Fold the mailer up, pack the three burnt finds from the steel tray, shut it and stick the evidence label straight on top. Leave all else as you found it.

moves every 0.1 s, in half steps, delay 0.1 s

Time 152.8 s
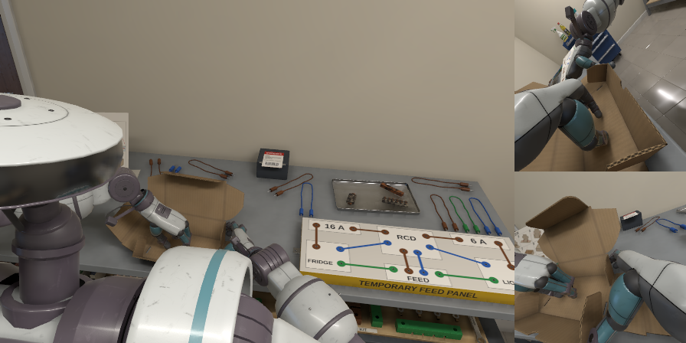C533 R475712468422560520524500597119t520455630i529661630m505660632e575695337 L445711474505598521402501520018t520469653i523416654m509446591e318653421

hold
R497504500499498499500
R500506497499494499500
R501506496500492500500t503499499
R504504496500490500500t501500500
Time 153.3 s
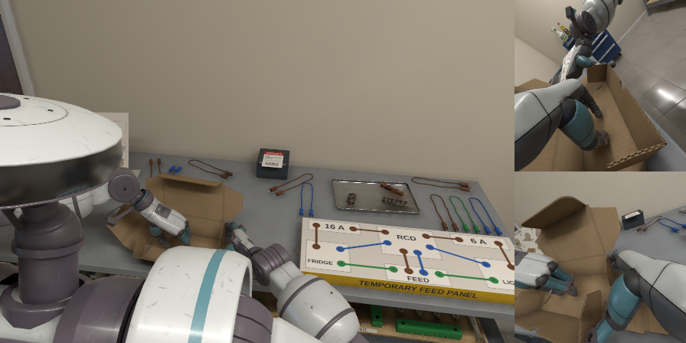C533 R475712467422560517522500598119t523455630i530660630m505660632e576694337 L445712474505598521402501520018t520468653i523415654m509446591e318653421

R504504499t499500500
hold
R500504503
Rt499500500i500499502
Rt499501501m500500501
Rt499505503i500500501m500496504
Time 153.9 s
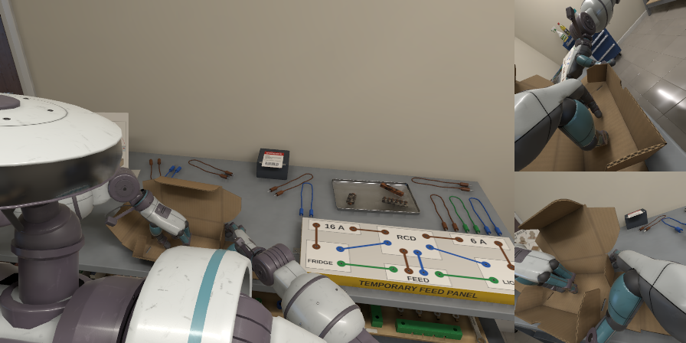C533 R475712465421560515518500598119t522455630i530660631m505660632e579691338 L445712474505598521402501520018t520468653i523415654m509446591e318653421

Rt500507507i500500499m500492507
R500504503497498500500t500510510m500490509
Rt500512509m500489509
Rt500512508m500500499
R496506501
